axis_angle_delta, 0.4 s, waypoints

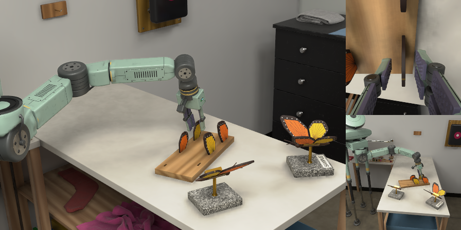R 817 354 73, 18 23 -96, -80 60 0, 34. Camera 534 -1388 852, 11 92 -39, 99 -13 -4

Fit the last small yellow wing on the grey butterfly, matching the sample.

position: 0.0 0.1 -2.1; rotation: -0.84 -0.50 0.20 0.5; gripper: 1.7
